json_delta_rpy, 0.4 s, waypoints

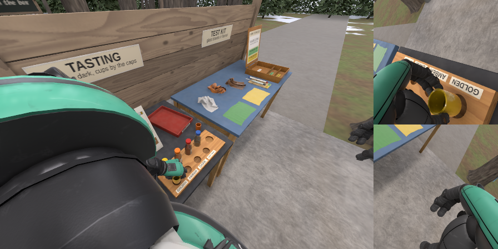R 519 -135 422, 0 0 -100, 99 14 0, 50, tips 15 14 124, 24 79 125, 6 79 126, -10 40 66, -21 39 59. L 202 272 80, 9 13 -99, -85 53 -1, 33, tips 15 -21 124, 24 -69 126, 6 -68 125, -10 -43 56, -22 -42 51. Base. Head 45 45. Camera 58 57 698, 50 50 -71, 71 -71 0

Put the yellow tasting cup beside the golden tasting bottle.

{"right": {"position": {"x": 0.2, "y": -0.1, "z": -0.1}, "grip": 0.52, "thumb": {"thumb_x": 0.1, "thumb_y": 0.1, "thumb_z": 0.0}, "index": {"index_x": 0.0, "index_y": 0.7, "index_z": -0.1}, "middle": {"middle_x": 0.0, "middle_y": -0.1, "middle_z": 0.0}, "ring": {"ring_x": -0.1, "ring_y": -0.1, "ring_z": 0.0}, "little": {"little_x": -0.4, "little_y": 0.1, "little_z": -0.5}}, "left": {"position": {"x": -0.7, "y": 0.5, "z": -2.5}, "grip": 0.18, "thumb": {"thumb_x": 2.9, "thumb_y": -22.0, "thumb_z": -6.0}, "index": {"index_x": -1.8, "index_y": 13.0, "index_z": -3.3}, "middle": {"middle_x": -0.1, "middle_y": 8.5, "middle_z": -3.0}, "ring": {"ring_x": -0.2, "ring_y": 0.3, "ring_z": 0.0}, "little": {"little_x": 0.7, "little_y": 0.8, "little_z": 0.3}}, "base": {"forward": 0.0, "left": 0.2, "turn_left": 0.0}}
